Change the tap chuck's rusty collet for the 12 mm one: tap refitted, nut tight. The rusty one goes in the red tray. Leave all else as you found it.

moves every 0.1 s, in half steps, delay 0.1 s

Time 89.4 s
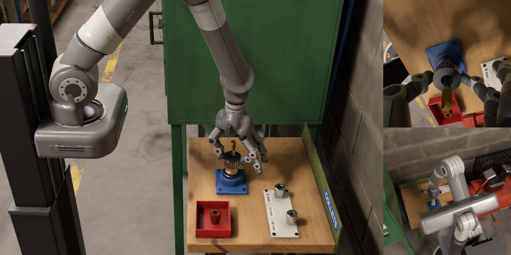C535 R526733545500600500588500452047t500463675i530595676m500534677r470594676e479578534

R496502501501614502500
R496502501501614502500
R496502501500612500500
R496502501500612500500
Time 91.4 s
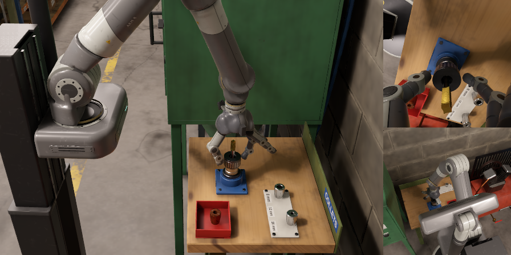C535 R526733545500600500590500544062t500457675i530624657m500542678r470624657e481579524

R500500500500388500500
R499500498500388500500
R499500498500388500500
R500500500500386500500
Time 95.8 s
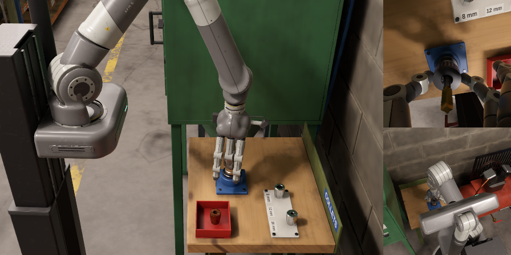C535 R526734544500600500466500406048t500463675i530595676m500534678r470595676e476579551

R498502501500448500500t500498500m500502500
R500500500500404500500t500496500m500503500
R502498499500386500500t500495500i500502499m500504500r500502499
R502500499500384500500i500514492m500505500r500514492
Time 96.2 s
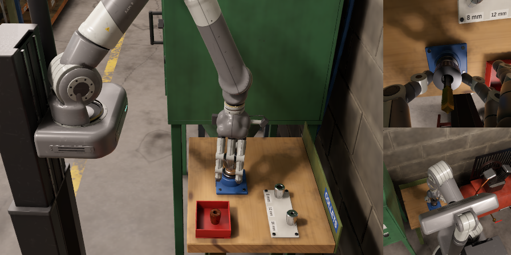C535 R525734545500600500494500400053t500461676i530595676m500537678r470595676e476579548

R502500499500386500500i500520489m500503500r500520489
R500498500500386500500i500518489m500502500r500518489
R500498500500388500500i500513491r500513491
R500500500500388500500i500511492r500511492
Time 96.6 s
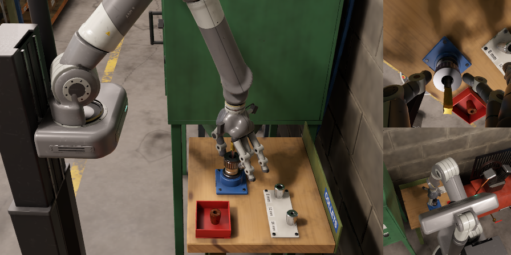C535 R526734545500600500574500433060t500457676i530612667m500541678r470612667e478578539

R500500500500388500500i500508494
R499500498501386502500i500506495r500506495
R499500498501386502500
R500500500500388500500i500502498
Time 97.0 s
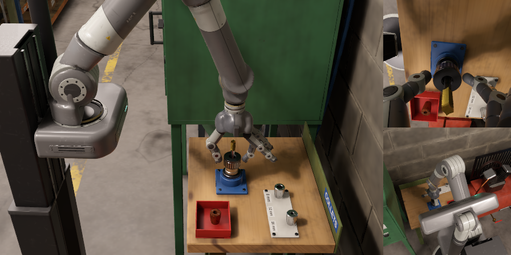C535 R526734545500600500599500515061t500457676i530622659m500541678r470623658e480578530

R500500500500388500500
R500500500500388500500
R500500500500388500500
R498500501500388500500e508512450
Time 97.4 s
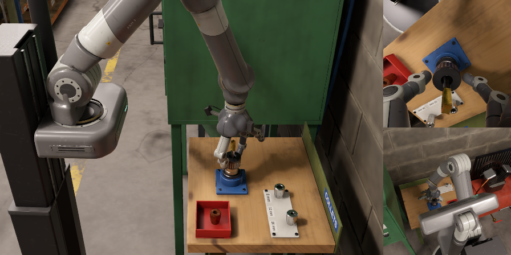C535 R526734545500600500552500585061t500457676i530624657m500541678r470624657e481579522

R500500500500386500500
R499500498500388500500
R500500500500390500500
R500500500500392500500
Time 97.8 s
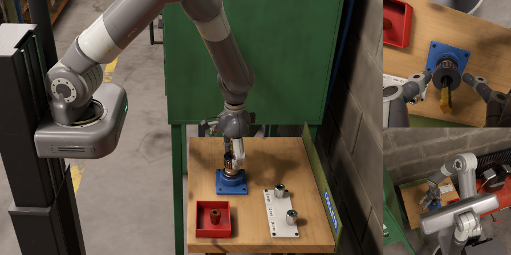C535 R525734545500600500468500595061t500457676i530624657m500541678r470624657e483582511

R499500498500392500500
R499500498500392500500t500503500m500497500
R500500500500394500500t500505500m500495500
R498502501500398500500e511534437
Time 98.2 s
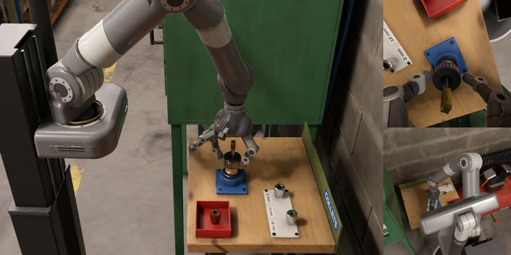C535 R525734545500600500408500539060t500457676i530624657m500541678r470624657e484585503

R500500500500430500500t500505500m500495500e511536437
R501500498500474500500t500501500m500498500
R500500500500496500500t500507499i500497503m500490498r500497503
Rt500514497i500494505m500479494r500494505
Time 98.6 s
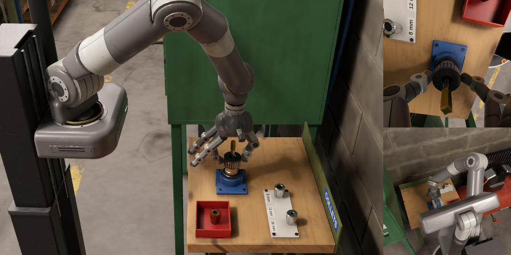C535 R525734544500600500401500488052t500461676i530624657m500536678r470624657e486590493

R500500500500502500500t500518495i500493506m500474492r500493506
R498500501500532500500t500516496i500492506m500477493r500492506e497482536
R499500502500574500500t500516496i500492506m500477494r500492506e492466564
R499500502500598500500t500515497i500492506m500479495r500492506
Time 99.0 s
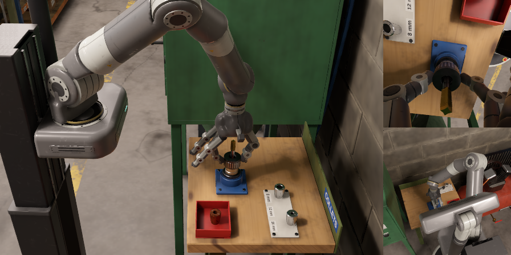C535 R525734545500600500400500497048t500463675i530618663m500534677r470618663e485588496

R500498500500604500500t500514497i500492505m500480495r500492505
R500500500500606500500t500513497i500492505m500482495r500492505
R501500502500608500500i500492505m500483495r500492505
R500500500500610500500t500511498i500492505m500484496r500492505
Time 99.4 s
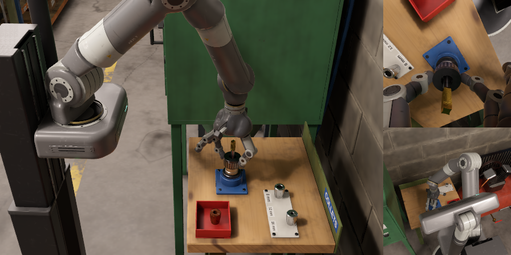C535 R525734545500600500427500568048t500463676i530608669m500534678r470608669e484584506

R500500500500610500500i500492505r500492505
R500500500500614500500i500493503r500493503
R500500500500614500500
R500500500500614500500
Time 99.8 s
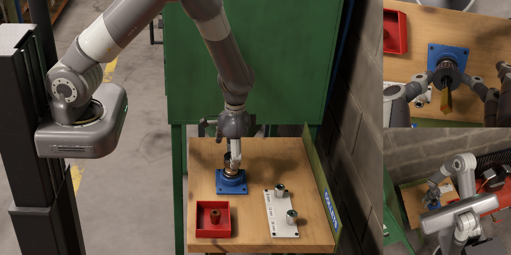C535 R526734545500600500504500600048t500462676i530599675m500534678r470599675e483581515

R500500500500614500500i500498501r500498501
R500500500500612500500
R498500501500614500500
R498500501500614500500
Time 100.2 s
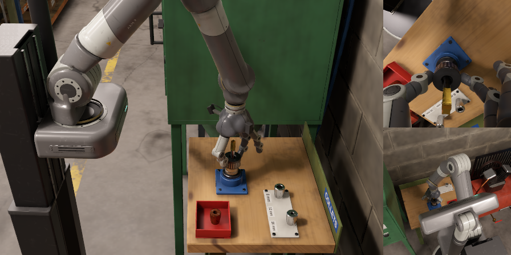C535 R526734545500600500579500561048t500463676i530596676m500534678r470596676e481579524

R498500501500612500500t500510498m500485497
R498500501500612500500
R498500501500614500500
R498502499500614500500m500485497
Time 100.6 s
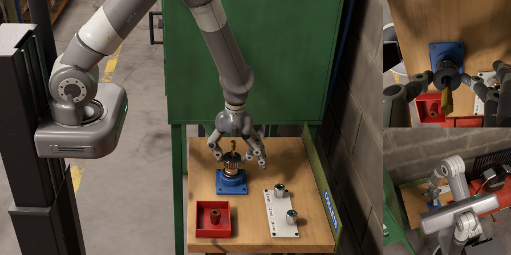C535 R526734545500600500598500478049t500463676i530595676m500535678r470595676e480578533

R498502499500612500500
R498500501500614500500t500509498m500486497
R498502501500614500500
R498502501500612500500
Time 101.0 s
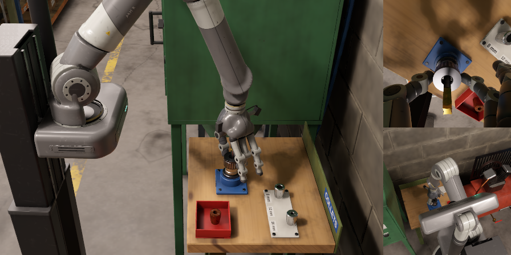C535 R526734545500600500545500411049t500463676i530595676m500535678r470595676e478578542

R496502501500612500500
R496502501500598500500t500506499m500491498
R498500501500556500500t500501500m500498500
R500500500500502500500t500499500m500501500
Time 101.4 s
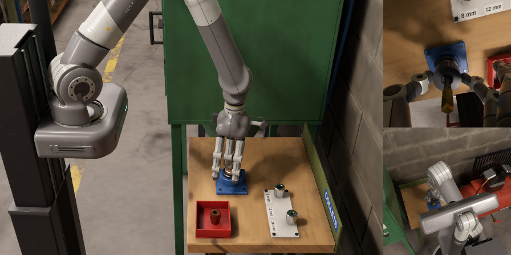C535 R525734545500600500464500407048t500463676i530595676m500535678r470595676e476580552

R499500498500444500500t500497500m500503500
R501500498500402500500t500496500m500503500
R502500499500386500500t500495500i500504498m500505500r500504498
R502500499500384500500i500516491r500516491
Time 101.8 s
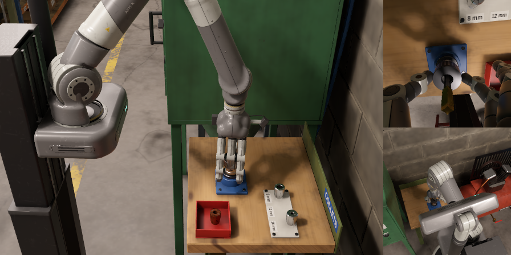C535 R525734545500600500496500400054t500461676i530595676m500538678r470595676e477579548

R500500500500386500500t500497500i500520489r500520489
R500500500500388500500i500520488r500520488
R500498500500386500500i500515489r500515489
R500498500501386502500i500509493
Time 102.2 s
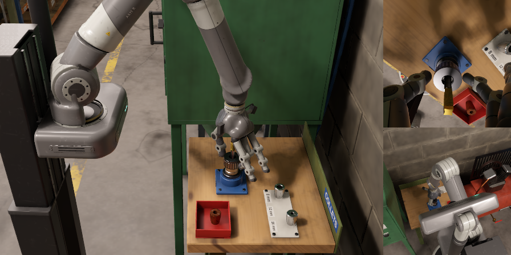C535 R525734545501600500575499434061t500457676i530614666m500541678r470614666e479578539

R500500500501388502500r500505496
R500500500500388500500i500505496r500505496
R500500500500388500500
R500500500500388500500r500503497
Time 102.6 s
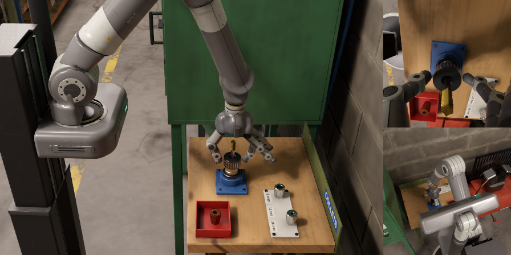C535 R526734545500600500599500516061t500457676i530623659m500542678r470622660e480578530

R500500500500388500500
R499500498500386500500i500502498
R499500498500388500500r500504497
R498500501500388500500
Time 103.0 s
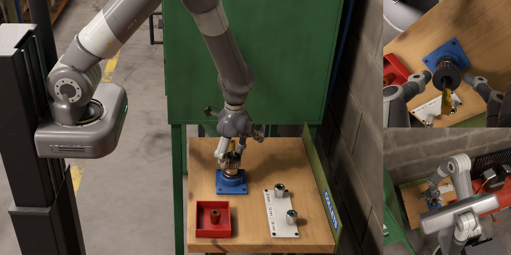C535 R526734545501600500550500586061t500457676i530623659m500542678r470622660e482579521

R500500500500386500500i500503497r500503497
R500500500500388500500r500501499
R500500500500390500500
R499500498500392500500
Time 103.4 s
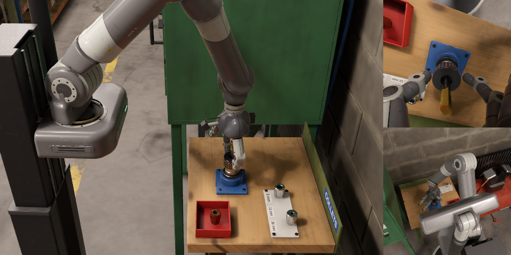C535 R525734545501600500466500594061t500457676i530622659m500542678r470625656e483582512

R500500500500396500500
R500500500500398500500t500503500i500502498m500496500
R500500500500398500500t500505500m500495500e507522455
R500502500500398500500m500495500e509532440
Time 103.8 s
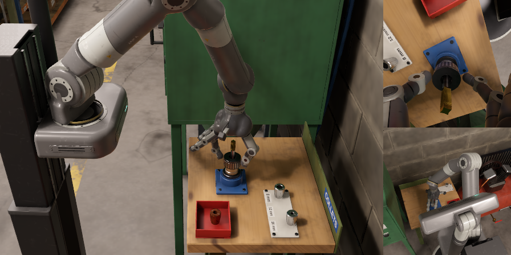C535 R525734545500600500408500540061t500457676i530622659m500541678r470625657e484585504

R501500498500428500500t500505500i500503497m500495500e508528450
R499500498500472500500t500501500m500498500
R499500502t500507499i500501499m500489498r500496503
Rt500513497i500498502m500480494r500493506
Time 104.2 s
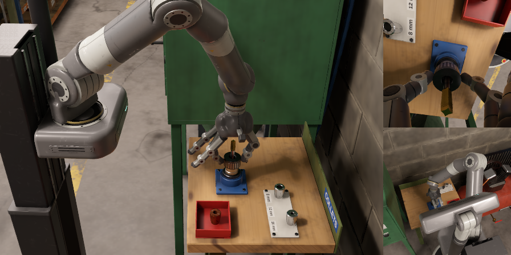C535 R526734544500600500401500488052t500461676i530621660m500536678r470625657e486590494

Rt500516496i500494505m500476493r500493506
R498500501500532500500t500514497i500492506m500480494r500492506e496482532
R498500501500576500500t500514497i500492506r500492506e492466564
R500498500500600500500t500513497i500493505m500483495r500492506
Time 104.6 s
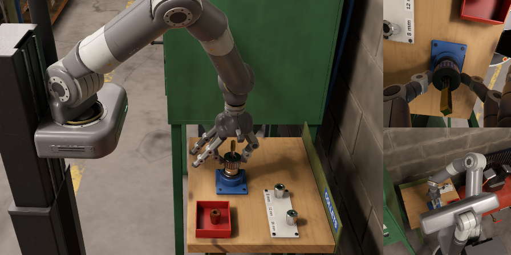C535 R525734545500600500400500498048t500462676i530616665m500533678r470618663e485588497

R500498500500608500500t500512498i500494504m500484496r500492505
R500500500500608500500t500511498i500495503m500485497r500492505
R500500500500608500500r500492505
R498498501500610500500t500510498i500496502m500486497r500492505
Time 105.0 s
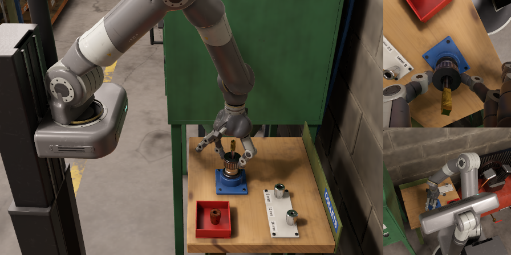C535 R526734545500600500429500570048t500463676i530608670m500534678r470608669e484583508

R498500501501612502500i500496502r500492505
R500500500501612502500t500509498i500495503m500487497r500494503
R498500501500614500500i500495503m500488497
R498500501500614500500
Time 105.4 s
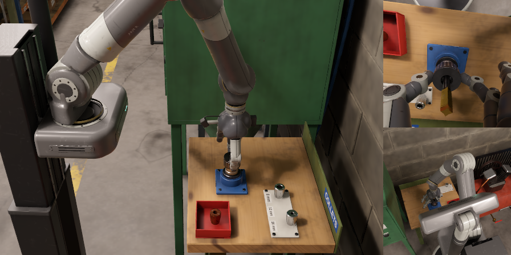C535 R526734545500600500506500600048t500462676i530603673m500534678r470599675e483581516

R498500501500614500500t500508498i500498501r500498501
R498500501500614500500r500497501
R498500501500612500500
R498500501501612502500
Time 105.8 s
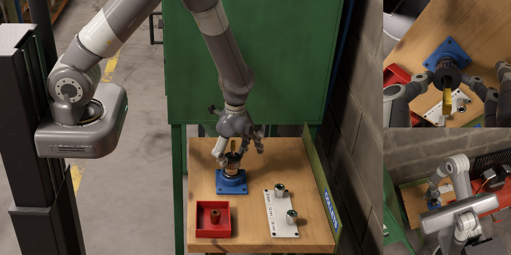C535 R526734545501600500581500558048t500463676i530599675m500534678r470596676e481579526

R498500501501614502500
R498500501500614500500
R498500501500614500500t500509499i500499500m500486497
R498500501500612500500
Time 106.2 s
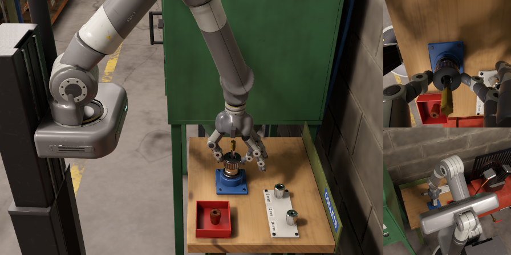C535 R526734545500600500597500475048t500463676i530600675m500535678r470594676e480578535

R498500501500614500500
R498500501501614502500i500497501
R498502501501614502500t500507498m500488497
R498502501500612500500i500497501m500489497
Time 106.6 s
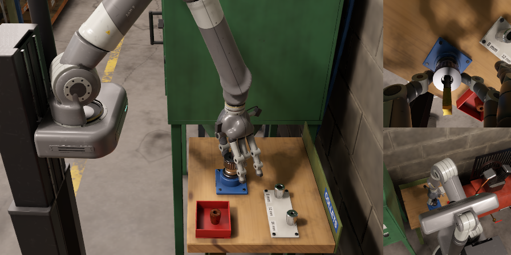C535 R526734545500600500542500409048t500463676i530598675m500535678r470594676e478578544

R498500501498612501500t500506499i500498501m500490498
R498500501500594500500t500504499i500499500m500494499
R498500501500550500500t500501500i500501500m500499500
R498500501500496500500t500499500m500501500
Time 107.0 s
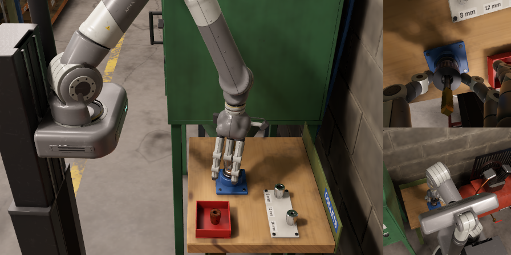C535 R526734545500600500463500407049t500463676i530595676m500535678r470594676e476580553

R498502501500438500500t500498500m500502500
R500500500500398500500t500496500m500503500
R502498499500386500500t500494500i500505497m500505500r500506497
R502498499500386500500i500516491m500505500r500516491
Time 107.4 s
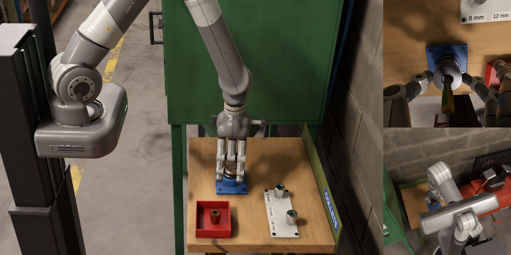C535 R525735545500600500498500400053t500461676i530596676m500538678r470594676e477579550

R500500500500386500500t500497500i500517490m500503500r500520489
R500500500500386500500i500518488r500520488
R499500498500388500500i500514490r500515489
R500500500500386500500i500511491r500510492
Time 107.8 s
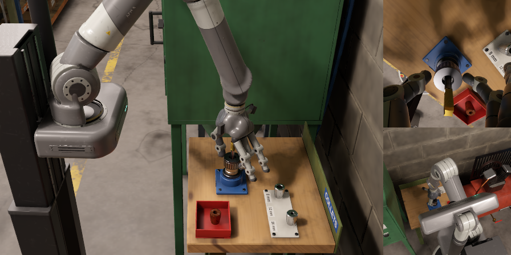C535 R525734545500600500576500435061t500457676i530613666m500541678r470614666e479578541

R502500499500386500500
R502500499500388500500r500504497
R500500500501388502500i500502498
R498500501501388502500
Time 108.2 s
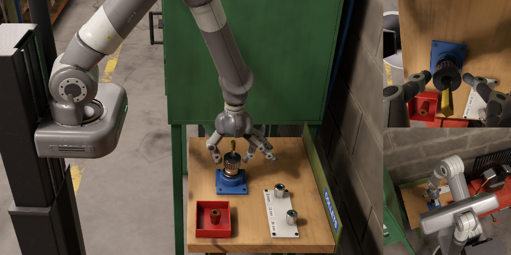C535 R526735545501600500598499518061t500457676i530623658m500541678r470624658e480578532

R500500500500388500500r500501499
R499500498500386500500
R499500498500388500500
R500500500500388500500r500502498
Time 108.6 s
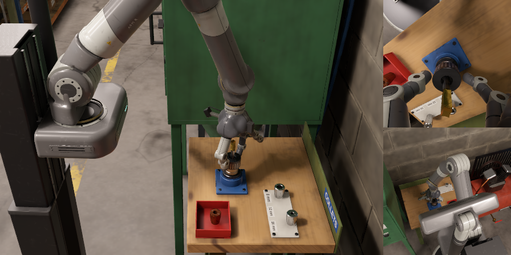C535 R526735545500600500549500587061t500457676i530624657m500541678r470623658e482579523

R500500500500388500500
R500500500500388500500
R498500501500390500500
R500500500500392500500
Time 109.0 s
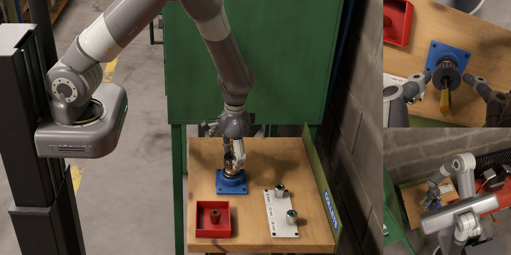C535 R525735545500600500465500594061t500457676i530625657m500541678r470623659e483581513

R499500498500392500500
R499500498500394500500t500505500m500495500r500502498
R500500500500394500500e505520457
R500500500500402500500t500505500m500495500e509532438
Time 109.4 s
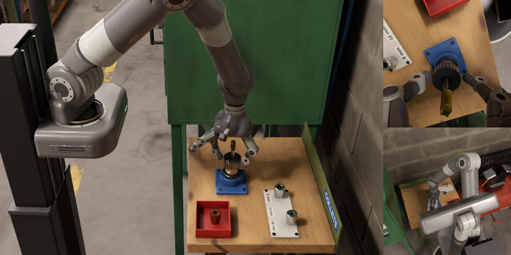C535 R525734545500600500407500537060t500457676i530625657m500541678r470623659e484584505

R502500499500438500500t500505500m500495500e507526449
R499500498500478500500t500505499i500498502m500493498r500502498
Rt500513497i500495505m500481495r500499501
Rt500514497i500493506m500480495r500494505
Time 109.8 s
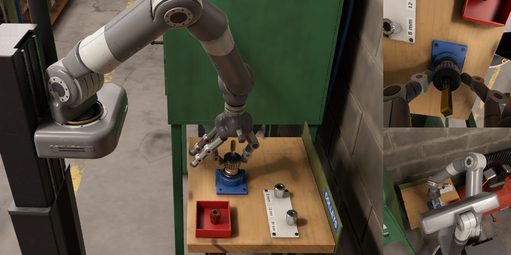C535 R525735544500600500401500488050t500462676i530624657m500535678r470622660e486589496

R500500500500506500500t500515496i500492506m500480494r500492506
R498500501500542500500t500522494i500492506m500470490r500492506e495478543
R499500502500582500500t500523493i500492506m500468489r500493505e491466568
R499498502500604500500t500525493i500492505m500466488r500492505
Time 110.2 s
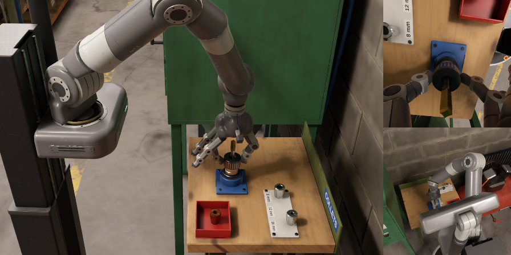C535 R525735545500600500400500502047t500463676i530616664m500533677r470614666e485587499

R501498502500610500500i500492505r500492505
R500498500500610500500i500492505r500493504
R501498502500610500500i500492505r500493504
R501500502500612500500i500492505r500494503
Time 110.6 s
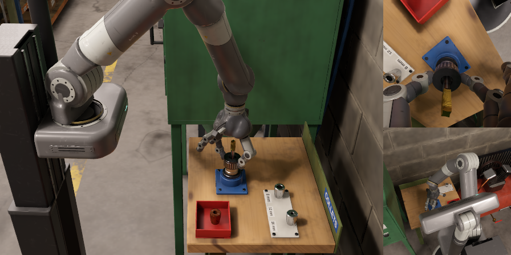C535 R525735545500600500433500574046t500464676i530607670m500533677r470606671e484583510

R500498500500612500500i500493504r500494503
R500498500500614500500
R500500500500614500500r500496502
R500500500500614500500
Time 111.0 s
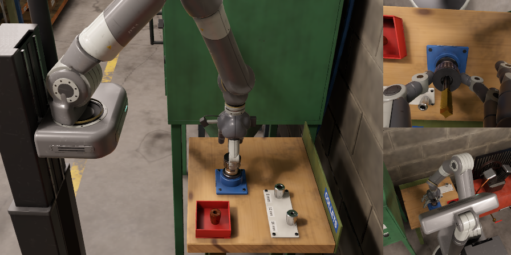C535 R526735545500600500513500599046t500464676i530598675m500533677r470599675e483580519

R500498500500616500500
R500500500500614500500r500497501
R498500501500614500500
R498500501500614500500
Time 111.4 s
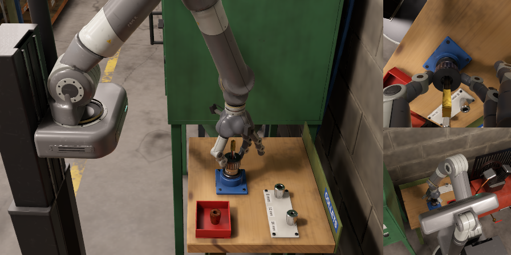C535 R526735545500600500585500552046t500464676i530598676m500533677r470596676e481579528

R498500501500614500500
R498500501500614500500
R498500501500614500500
R498500501501616502500
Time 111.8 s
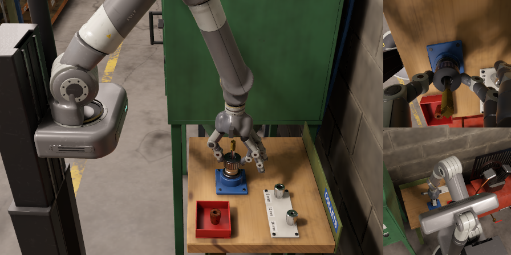C535 R526735545500600500595500467046t500464676i530598676m500534678r470594676e479578537

R498500501501614502500
R498500501500614500500
R496500501500614500500
R496500501500606500500
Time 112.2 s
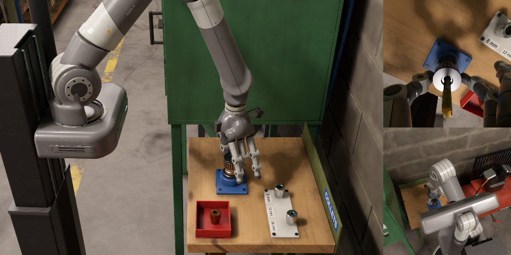C535 R526735545500600500534500406046t500464676i530598676m500534678r470594676e478579546

R498500501500592500500
R500500500501574502500
R502500499500562500500
R502500499500548500500
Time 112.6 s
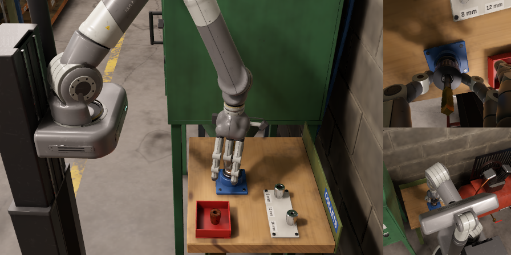C535 R525735545500600500466500406046t500464676i530598676m500534678r470594676e476581555

R501500498500536500500
R503500497500526500500
R501500498500518500500
R501500498500512500500
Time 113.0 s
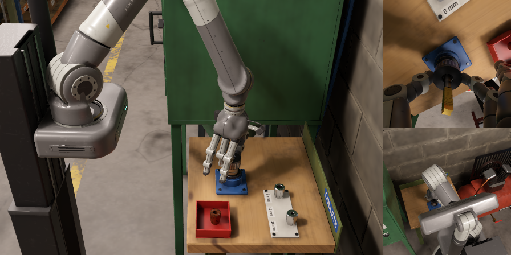C535 R525735545500600500440500420046t500464676i530598676m500534678r470594676e475582559

hold
hold
R501500498500516500500
R501500498500532500500
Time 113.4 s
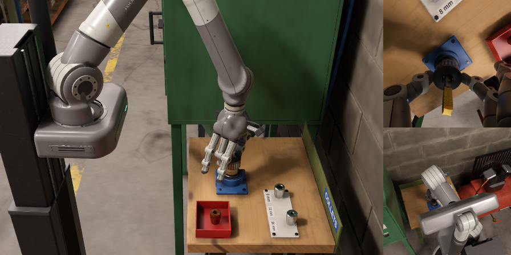C535 R525735545500600500435500424046t500464676i530598676m500534678r470594676e475582559

R501500498500532500500
R501500496500528500500
R501500496500522500500
R501500496500514500500
